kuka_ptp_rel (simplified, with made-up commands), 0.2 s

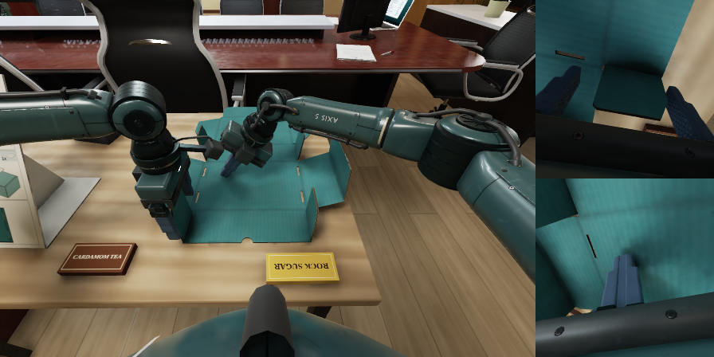R joints 84 10 -91 67 -73 58 -130, 532 101 16, 0 57 -82, 1 -82 -57, 0. L joints 101 47 -101 118 95 -84 -19, 391 167 42, 0 0 -100, -100 -1 0, 95. Torso joints 265. Base. Head 0 44. Camera 110 -1 397, 72 0 -69, 0 -100 0

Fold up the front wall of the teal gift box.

L: PTP_REL {A1 0.56, A2 -0.32, A3 0.60, A4 -0.94, A5 0.91, A6 -0.77, A7 -0.62}
